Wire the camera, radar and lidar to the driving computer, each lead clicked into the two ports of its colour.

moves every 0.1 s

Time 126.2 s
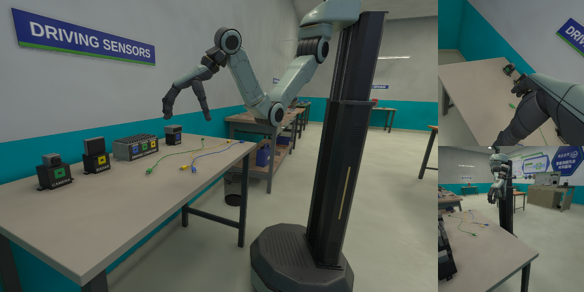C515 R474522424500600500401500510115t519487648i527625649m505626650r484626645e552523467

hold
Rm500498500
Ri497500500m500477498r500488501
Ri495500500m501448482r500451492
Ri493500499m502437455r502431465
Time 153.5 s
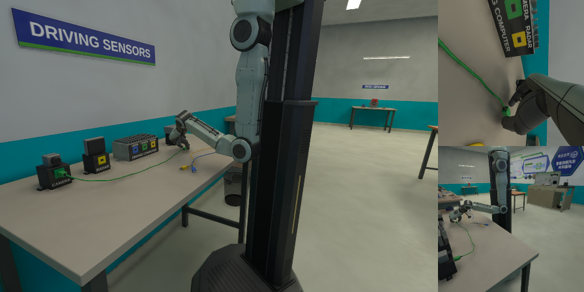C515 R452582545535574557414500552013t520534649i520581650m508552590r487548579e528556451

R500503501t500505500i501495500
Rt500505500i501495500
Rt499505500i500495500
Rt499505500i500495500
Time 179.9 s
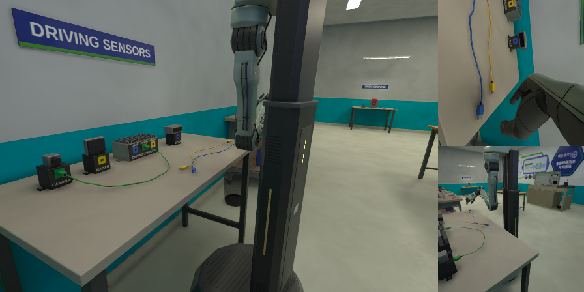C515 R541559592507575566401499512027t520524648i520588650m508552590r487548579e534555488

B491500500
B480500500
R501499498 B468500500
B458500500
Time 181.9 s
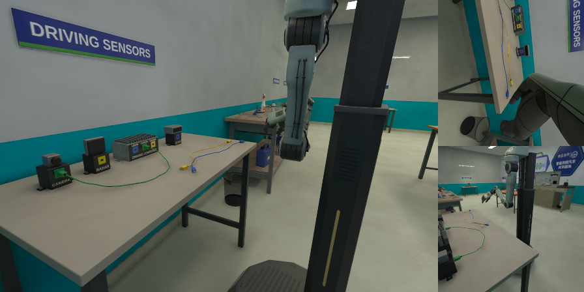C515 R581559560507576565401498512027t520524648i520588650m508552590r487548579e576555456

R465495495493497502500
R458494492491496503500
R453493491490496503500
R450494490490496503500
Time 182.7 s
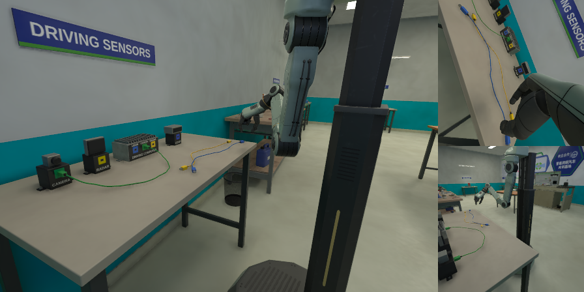C515 R540555552495592540400494502027t520524648i520588650m508552590r487548579e570554464

R453499479488495501500
R455501476488495501500
R456502474487495500500
R458503471486495500500
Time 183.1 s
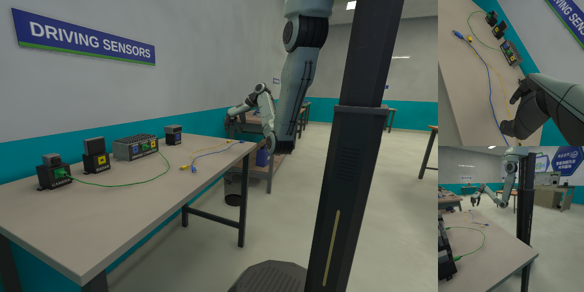C515 R519556542492597522400493496027t520524648i520588650m508552590r487548579e565553468

R460504469486495499500
R462506467486495499500
R464507465485495498500
R467508463485495498500
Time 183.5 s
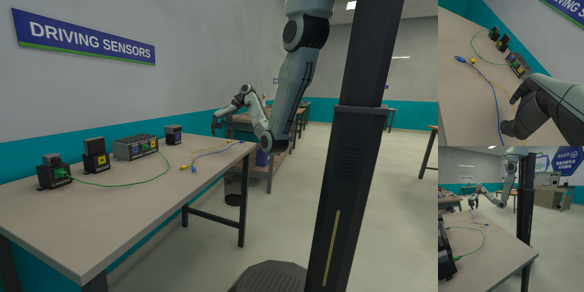C515 R502558527494600500401494490027t520524648i520588650m508552590r487548579e559552469

R469509461485496497500
R471511460484496496500
R472512459483495496500
R474513458483496496500
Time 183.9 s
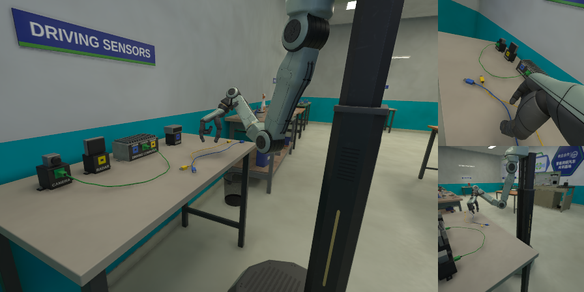C515 R488563509500597477401496485027t520524648i520588650m508552590r487548579e555552468

R476514457483496496500
R478514457483496496500
R480515457483496495500
R482516459483497495500
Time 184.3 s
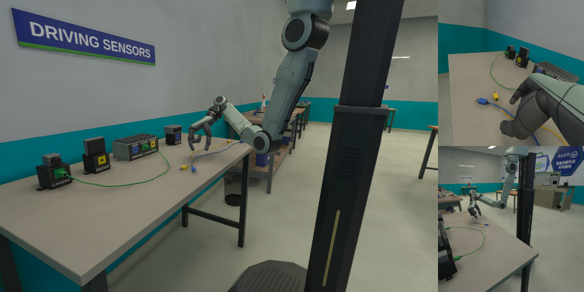C515 R478568490509588453402499479027t520524648i520588650m508552590r487548579e551552465

R485516463485497495500
R489515471488498496500
R493514478490499497500
R497511486493499498500
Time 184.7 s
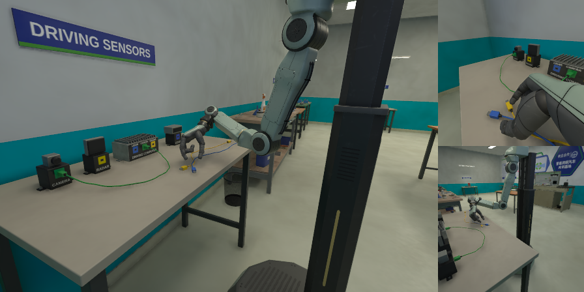C515 R472574476516577438403500475027t520524648i520588650m508552590r487548579e550552463

R499508493496500499500
R500504498
hold
hold
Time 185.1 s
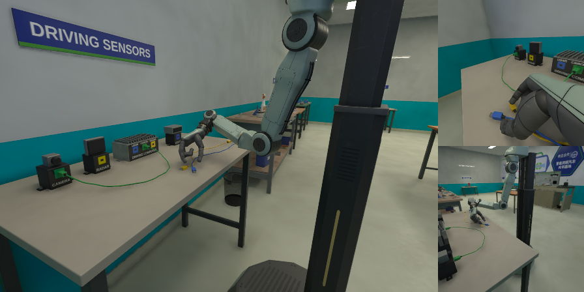C515 R472576474517574435403500475027t520524648i520588650m508552590r487548579e550552462

hold
hold
R501502497500499500500t500503500i500497500
R503504492501499501500t500504500i500496500
R505508487502498501500t500504500i500496500
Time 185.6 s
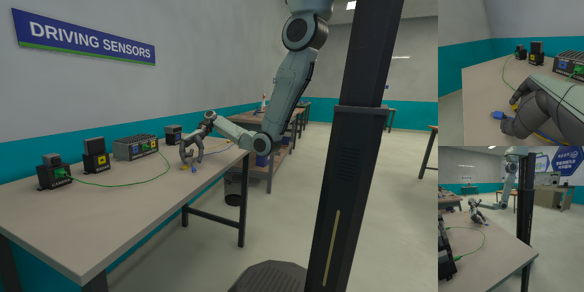C515 R472577472517575436403500475023t520527648i520586650m508552590r487548579e551553461

R506511483502498501500t500503500i500496500
R505512485502498501500t500503500i501496500
R503510490502498500500t500503500i501496500
R501506495501498500500t499503500i500496500
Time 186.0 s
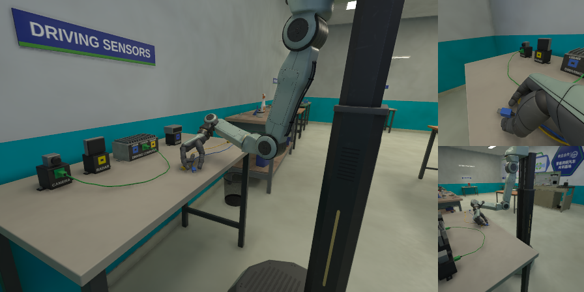C515 R474582466518577439404500471017t520530648i521581650m508552590r487548579e554554457

R500503499t500503500i500496500
R500501500t499504500i500496500
Rt499504500i500496500
Rt499504500i500496500
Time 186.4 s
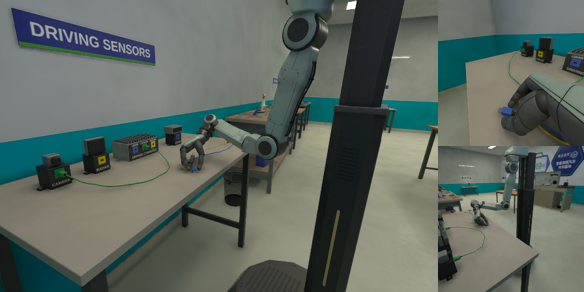C515 R474583466519577439404500470012t521533649i521577650m508552590r487548579e554554456

Rt499505500i501496500
Rt499505500i501496500
Rt498505499i500496500
Rt498506499i500496500
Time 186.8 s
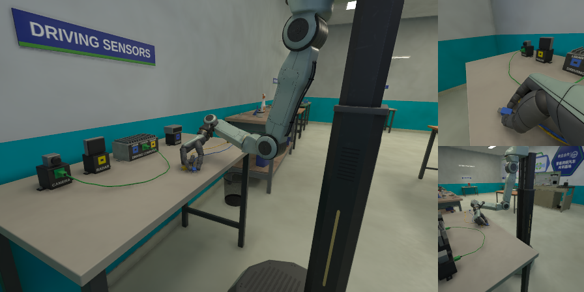C515 R474583466519577439404500470006t521537649i521572650m508552590r487548579e554554456

R500500500t498501500i500499500
R500495500t499509497i501492497m500500498r500500499
R499489500500501500500t500518494i503482493m500499496r500500497
R498482501500506500500t502518494r500500496
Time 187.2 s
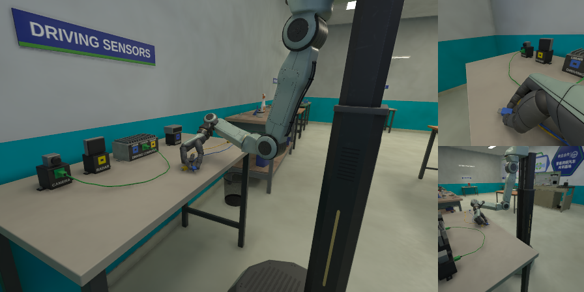C515 R474581466519577439404500471003t520539648i521571650m508552589r487548579e554554456

R496479503500511500500t502510497i502490497m500500496r500500496
R493482504500515500500m500500496r500500497
R490486505499518500500m500500496r500500497
R487490506499519500500t501511497i501489496m500500496r500501497
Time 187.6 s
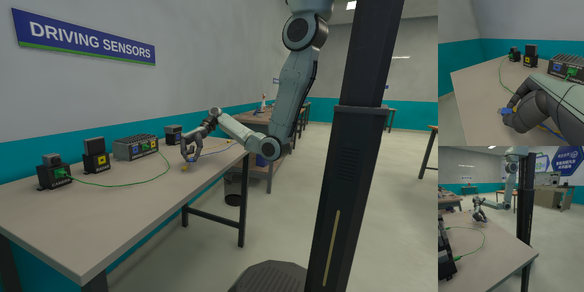C515 R471573467507577437401500489003t520540648i522571650m508552583r487548574e558555454

R485493506500519500500t502514496i502486495m500500496r500501497
R485495506500519501500t502516495i502484494m500500496r500501497
R485495507500519501500t503519494i503482493r500501497
R485496506500519500500t503521493i504480492m500501498
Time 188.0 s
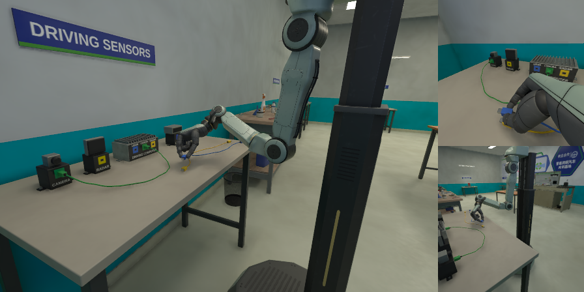C515 R463570471487577437402500521002t520540648i521570650m509552578r487550569e562556449

R484497506500519500500t503524492i504478491r500501498
R484498506499519501500m500502498r500502499
R484497506500519501500i503477491
R484498505500520501500t504523492
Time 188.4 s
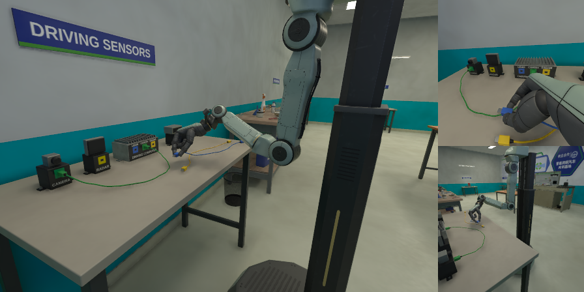C515 R455568475469576443412500548003t520540648i521570650m509554576r487552568e565556446

R484498505500520500500
R484498505500519500500
R483499506500519501500
R483500505500519501500
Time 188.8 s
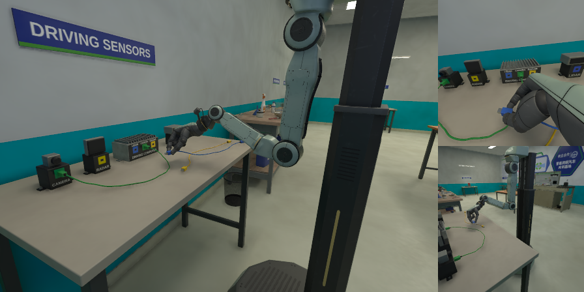C515 R447568478454576454430500572003t520540648i521570650m509554575r487552568e567556443

R483500505500519500500
R483501505500520500500
R483501505500520501500
R483501505500519500500
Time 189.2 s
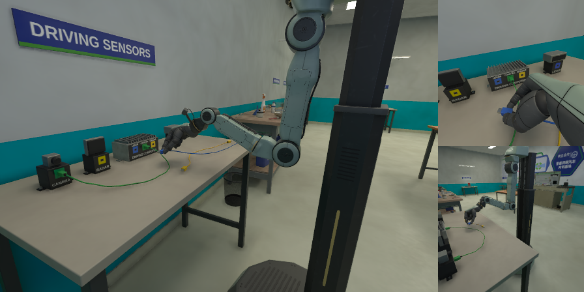C515 R440568481442575470454500589003t520540648i521570650m509554575r487552568e566556444

R482501505500519500500
R482502504500519500500
R482502504500519500500
R482502505501519501500
